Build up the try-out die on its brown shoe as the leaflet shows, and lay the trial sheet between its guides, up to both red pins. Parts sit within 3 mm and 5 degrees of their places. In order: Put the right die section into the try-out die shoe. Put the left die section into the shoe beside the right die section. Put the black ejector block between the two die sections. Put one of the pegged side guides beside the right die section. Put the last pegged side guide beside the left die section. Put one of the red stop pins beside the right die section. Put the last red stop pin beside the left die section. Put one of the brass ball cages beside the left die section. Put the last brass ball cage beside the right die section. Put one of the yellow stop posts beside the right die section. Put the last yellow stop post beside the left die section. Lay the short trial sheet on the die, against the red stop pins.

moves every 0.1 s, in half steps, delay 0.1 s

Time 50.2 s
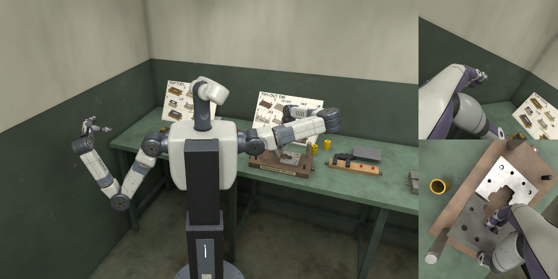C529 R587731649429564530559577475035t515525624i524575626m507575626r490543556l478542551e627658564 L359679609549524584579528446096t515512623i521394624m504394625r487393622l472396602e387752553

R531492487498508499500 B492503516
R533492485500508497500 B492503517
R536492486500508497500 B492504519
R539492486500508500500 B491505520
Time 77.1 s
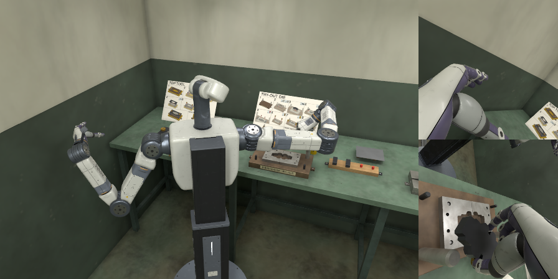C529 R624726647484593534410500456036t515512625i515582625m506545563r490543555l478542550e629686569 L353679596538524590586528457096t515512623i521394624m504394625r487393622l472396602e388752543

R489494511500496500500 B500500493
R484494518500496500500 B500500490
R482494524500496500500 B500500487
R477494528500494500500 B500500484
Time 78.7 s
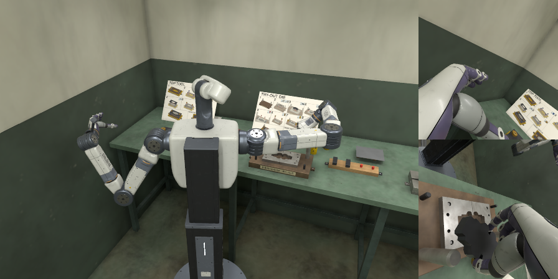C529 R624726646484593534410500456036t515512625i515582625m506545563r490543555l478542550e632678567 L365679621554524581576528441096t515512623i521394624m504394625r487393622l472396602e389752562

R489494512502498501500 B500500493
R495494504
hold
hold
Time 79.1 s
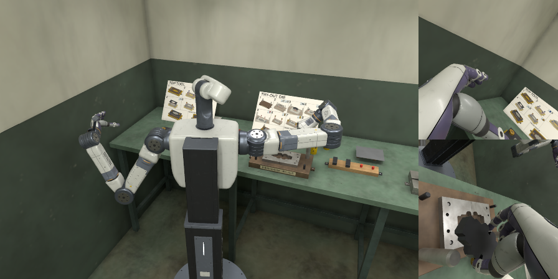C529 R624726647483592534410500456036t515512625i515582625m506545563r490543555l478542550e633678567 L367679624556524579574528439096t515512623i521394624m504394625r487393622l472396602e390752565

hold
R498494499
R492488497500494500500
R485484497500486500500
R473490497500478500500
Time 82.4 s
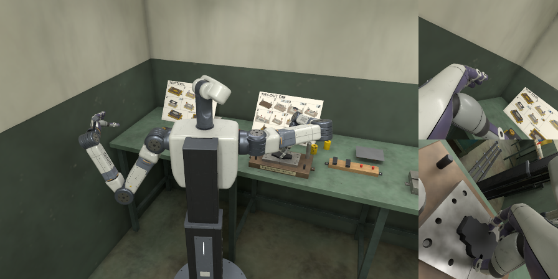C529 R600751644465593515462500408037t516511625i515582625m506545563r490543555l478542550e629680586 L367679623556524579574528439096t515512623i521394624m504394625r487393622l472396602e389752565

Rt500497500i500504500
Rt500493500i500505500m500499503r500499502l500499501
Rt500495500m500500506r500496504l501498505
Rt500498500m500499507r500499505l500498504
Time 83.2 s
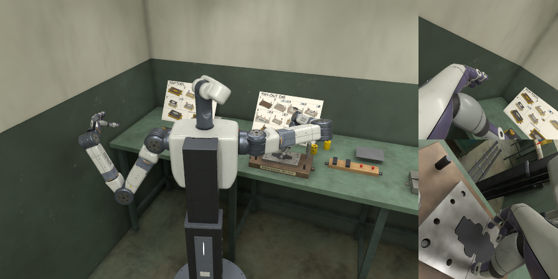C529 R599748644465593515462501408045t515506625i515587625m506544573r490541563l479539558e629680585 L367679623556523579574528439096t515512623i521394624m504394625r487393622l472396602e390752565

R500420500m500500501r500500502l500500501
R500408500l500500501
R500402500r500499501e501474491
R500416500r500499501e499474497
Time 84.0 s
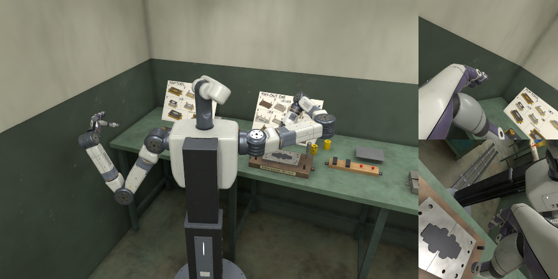C529 R599720644465593515462501408044t515506625i515587625m506544574r490540566l478539560e629673582 L367679623556523579574528439096t515512623i521394624m504394625r487393622l472396602e389752565

hold
R500500500
hold
hold
R502502501
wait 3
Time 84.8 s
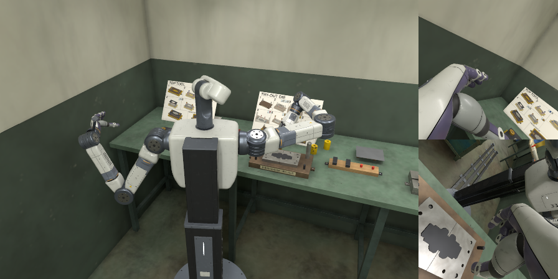C529 R600720644465593515462501408044t515506625i515587625m506544574r490540566l479539560e629674582 L367679623556523579574528439096t515512623i521394624m504394625r487393622l472396602e389752565

hold
R502502501499504497500
R506506502497510493500
R513510502497516491500
R518512502497524486500
R522514503496530481500
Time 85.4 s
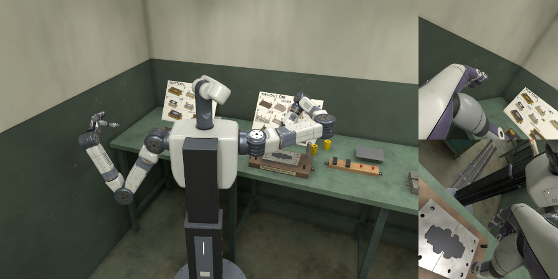C529 R602722644472595516454501411044t515506625i515587625m506544574r490540566l479539560e630674581 L367679623556523579574528439096t515512623i521394624m504394625r487393622l472396602e389752565

R528516504495536478500e505514484
R533520505495544475500
R538522504493552474500
R544520503494558472500
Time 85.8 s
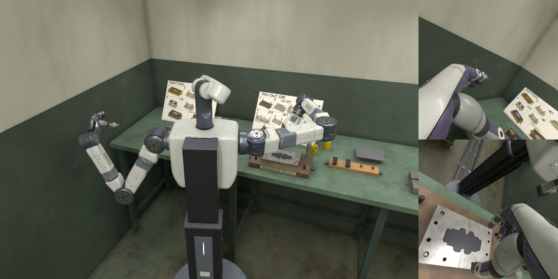C529 R609726645493598517431508428044t515506625i515587625m506544574r490540566l479539560e631676577 L367679623556524579574528439096t515512623i521394624m504394625r487393622l472396602e390751565

R549518502495562471500e507512471
R550516500495568471500e507516471
R553516499497574472500e507514468
R557516497500578471500e508508467
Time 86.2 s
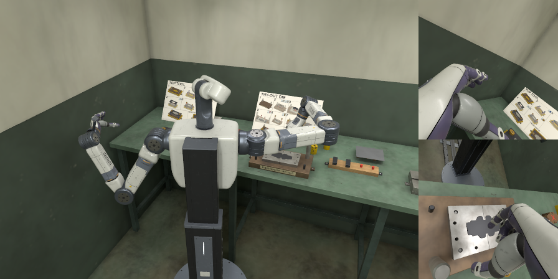C529 R620730645521597510408523468044t515506625i515587625m506544574r490540566l479539560e632679572 L367679623556523579574528439096t515512623i521394624m504394625r487393622l472396602e389752565

R561514495502582472500e507506464
R563510491505584474500e507506461
R566508491507586478500
R566506491510586481500
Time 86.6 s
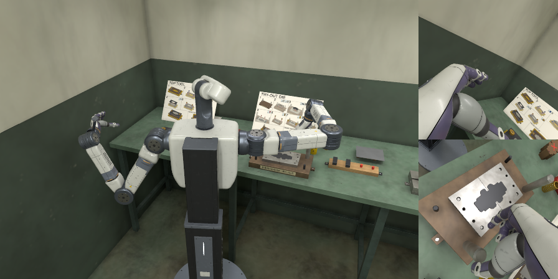C529 R634732644540591492412541525044t515506625i515587625m506544574r490540566l479539560e633680564 L367679623556523579574528439096t515512623i521394624m504394625r487393622l472396602e389752565

R565502488515584481500
R565498485517580482500
R570496484520580484500i500493501
R567492486523574487500
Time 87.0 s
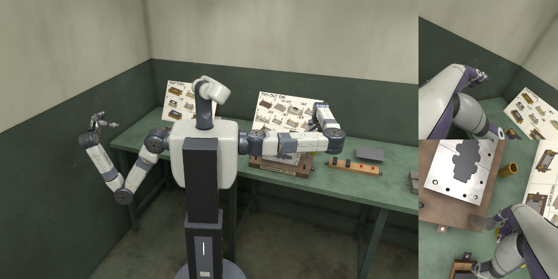C529 R648732641541588476449544574045t515506625i515589625m506544574r490540566l479539560e633680555 L367679623556523579574528439096t515512623i521394624m504394625r487393622l472396602e389752565

R561486488525568488500i500499500e497488462 Le502500501
R555482489527562489500
R554478490528560490500i500501500
R553472492530554491500
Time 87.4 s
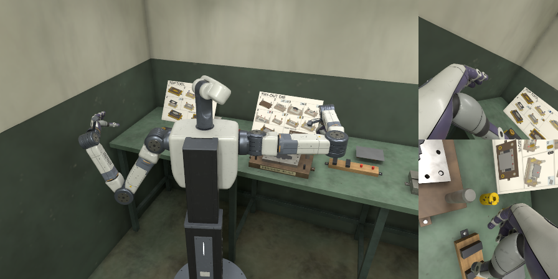C529 R661729638535590473494531595044t515506625i515587625m506544574r490540566l479539560e632678548 L367679623556524579574528439096t515512623i521394624m504394625r487393622l472396602e389752565

R543474493526544493500
R538476494523536494500
R531478497522530495500e494486479
R527480496519526496500
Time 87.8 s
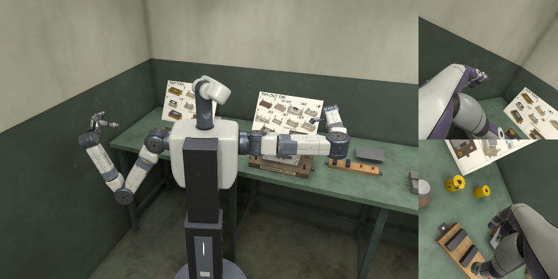C529 R670724637532593480525512596044t515506625i515588626m506544574r490540566l479539560e631676543 L367679623556523579574528439096t515512623i521394624m504394625r487393622l472396602e389752565

R521482497517520497500
R516486498512514496500
R510490499508508498500
hold
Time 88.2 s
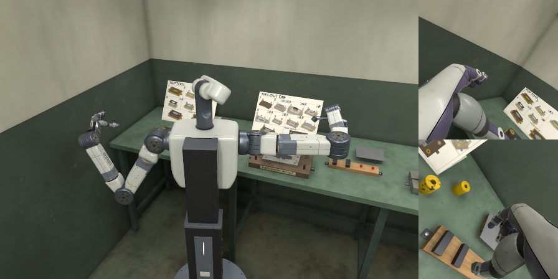C529 R674721637532594486538501592044t515506625i515588626m506544574r490540566l479539560e631675541 L367679623556523579574528439096t515512623i521394624m504394625r487393622l472396602e389752565

hold
hold
R501518498t500492500i500508500
R501540498
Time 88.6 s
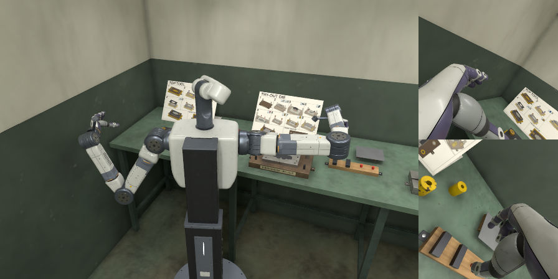C529 R674721637531594487539500592047t515504625i515590626m506544574r490540566l479539560e631675541 L367679623556523579574528439096t515512623i521394624m504394625r487393622l472396602e389752565

R500566500
R500584500
R500592500
R500588500
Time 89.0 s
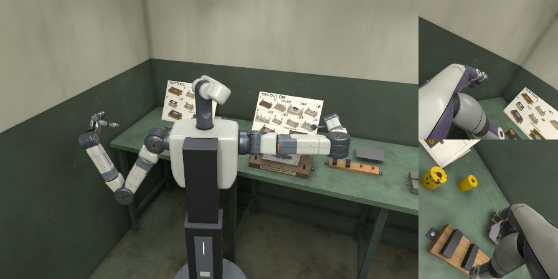C529 R674735637531594486539500592056t515498625i515595626m506544574r490540566l479539560e631675541 L367679623556523579574528439096t515512623i521394624m504394625r487393622l472396602e389752565

R500570500
R500546500
R500524500
hold
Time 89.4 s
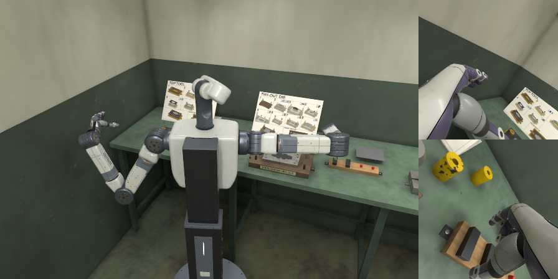C529 R674749637531594486539500592056t515498625i515595626m506544574r490540566l479539560e632676545 L367679623556524579574528439096t515512623i521394624m504394625r487393622l472396602e389752565

R500500500
hold
R500502500t500503500i500497500
R499516502t500506501i500493501m500500499l500500499
R499532502501502498500t500502500i500498500m500499500l501500500
R500540500t500508501i501491501m500500499r500500499l500500499
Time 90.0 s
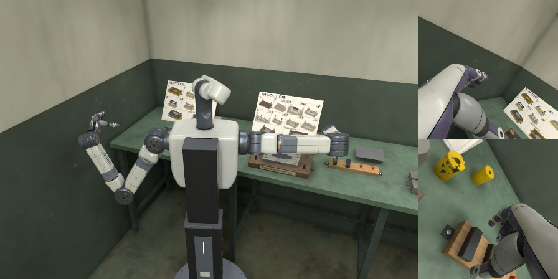C529 R674751637531594487539500592050t516502625i515591626m506544574r490540566l478539559e632677546 L367679623556523579574528439096t515512623i521394624m504394625r487393622l472396602e389752565

R502538501500500500500t499499499i500502499m500500501r500500501l500500501
R502522501t500508500i500492500m500500499r500500499l500500499
Rt500496499i500505499m500500501r500500501l501500500
R498500499
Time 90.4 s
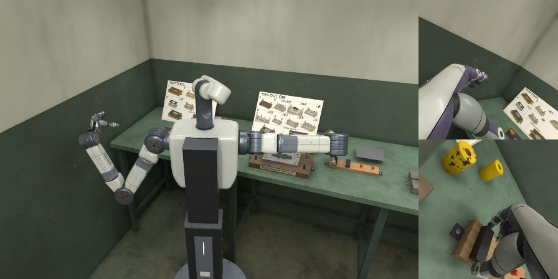C529 R674757637531594487539500592043t515507625i515586626m506543574r490540565l479539559e632678548 L367679623556524579574528439096t515512623i521394624m504394625r487393622l472396602e389752565

Rl500500501
hold
Rt500504500i500495500
hold
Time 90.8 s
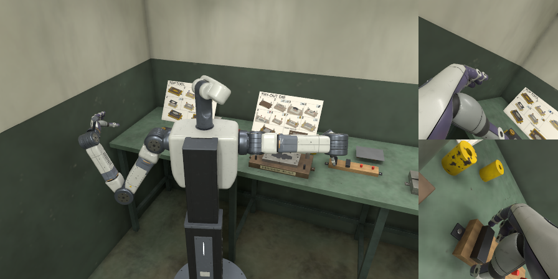C529 R674757637532594487539500592051t515502625i515592625m506543575r490540566l479539560e632678548 L367679623556523579574528439096t515512623i521394624m504394625r487393622l472396602e389752565

Rt500504500i500495500
Rt500504500i500495500
Rt500504500i500495500
Rt500504500i499500500
Rt500499500i500499500
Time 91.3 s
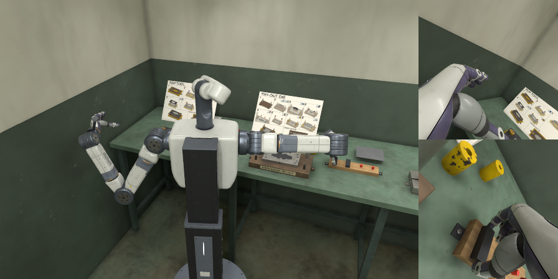C529 R674757637532594487539500592041t515508625i515585625m506543575r490540566l479539560e632678548 L367679623556523579574528439096t515512623i521394624m504394625r487393622l472396602e389752565

Rt500511500i500488500m500500498r500500498l500500499
Rt501523498i502475497m500500497r500500497l501500497
Rt502532494i503468493m500500497r500500497
R500498500m500500497r500500497l501501497
R500486500t502533494i503468493m500500497r500500497
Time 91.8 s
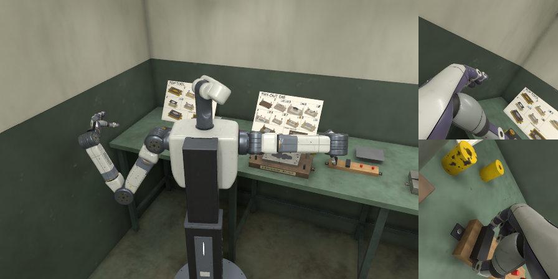C529 R674757637532594487539500592038t515510625i515582625m506543571r490540563l479539557e632678548 L367679623556523579574528439096t515512623i521394624m504394625r487393622l472396602e389752565

R500470500m500500497r500500497l500500498
R500452500m500500497r500500497l500500498
R500436500
R500414500m500500497r500501497l500501498
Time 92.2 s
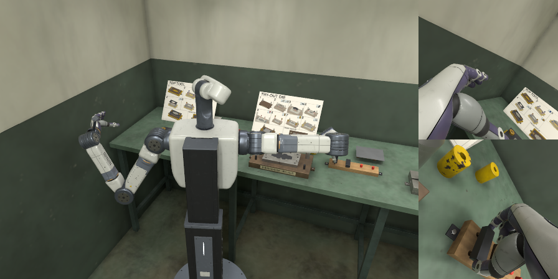C529 R674752637532594487539500592038t515509625i514582625m506544568r490540560l479540555e632677546 L367679623556524579574528439096t515512623i521394624m504394625r487393622l472396602e389752565

R497398501
R488390499m500500497l500501498
R477394499m500501498r499501499
R448416499
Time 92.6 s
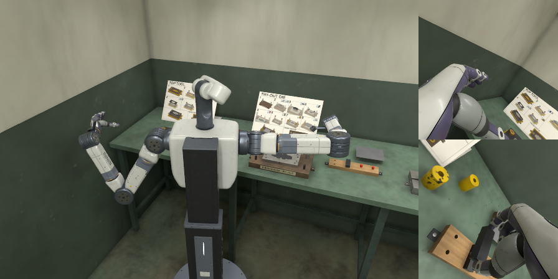C529 R674732637532594487539500592038t515509625i514582625m506544565r490541557l479541552e631674541 L367679623556524579574528439096t515512623i521394624m504394625r487393622l472396602e389752565

R419438499e497502483
R397468499t501533493m500501499r500501499l500501499
R390488499
R387500500
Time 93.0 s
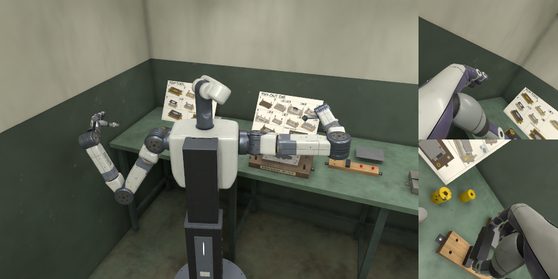C529 R655718637532594487539499592039t515510625i514582625m506545563r490542556l478542551e630673537 L367679623556524580574528439096t515512623i521394624m504394625r487393622l472396602e390752565

R387502500
R387506500
R393516499
R407544499
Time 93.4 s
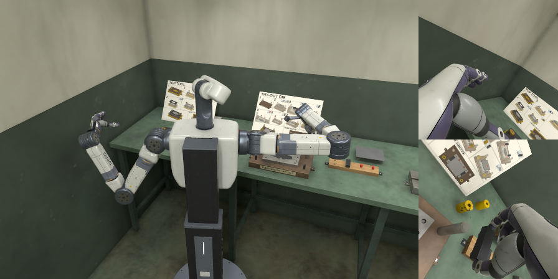C529 R635719636532594487539499592039t515510624i514582625m506545563r490542556l478542551e631673539 L367679623556524579574528439096t515512623i521394624m504394625r487393622l472396602e390752565

R431572500
R458592501
R484592502
R498578499
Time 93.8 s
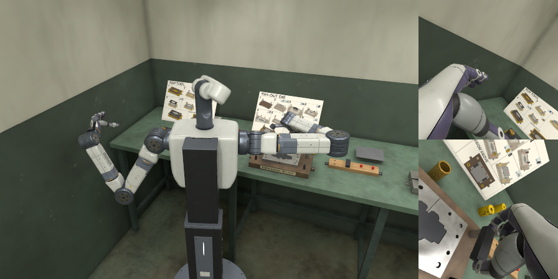C529 R619735636532594487539500592039t515510624i514582625m506545563r490542556l478542551e632676547 L367679623556524579574528439096t515512623i521394624m504394625r487393622l472396602e390752565

R499554497
R498524499
R500506500
R500498500
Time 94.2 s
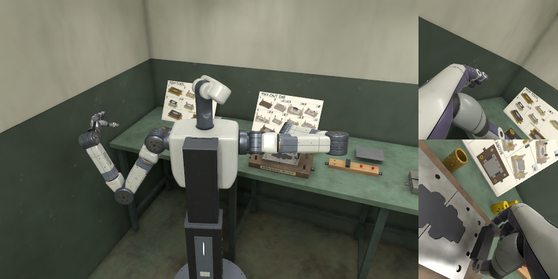C529 R619745636532594487539500592039t515510624i514582625m506545563r490542556l478542551e632677548 L367679623556524579574528439096t515512623i521394624m504394625r487393622l472396602e390752565

hold
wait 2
R500504500500498500500
R498508499501496498500
R499510497
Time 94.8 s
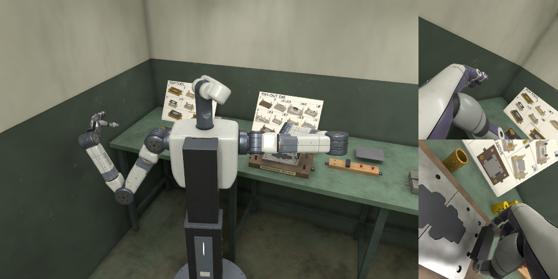C529 R619746636532594487538500592039t515510624i514582625m506545563r490542556l478542551e632677548 L367679623556524579574528439096t515512623i521394624m504394625r487393622l472396602e390752565

R500510500
R500510500
R500510500
R500512500
